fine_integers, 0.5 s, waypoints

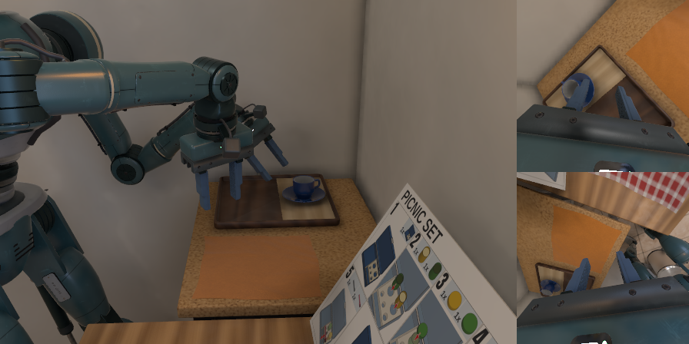R 486 -55 204, -3 14 -99, -71 -70 -8, 48. L 517 291 127, 61 -2 -79, -55 -72 -41, 48. Camera 719 -799 549, -20 91 -36, 98 21 -2
48621,-5514,20444,-27868,11597,1319,4835,51711,29087,12728,-25735,10407,-8941,4834

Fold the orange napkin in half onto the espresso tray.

53819,-3797,8012,-23503,18077,2679,4835,49920,17674,8294,-20444,19429,-3411,4834
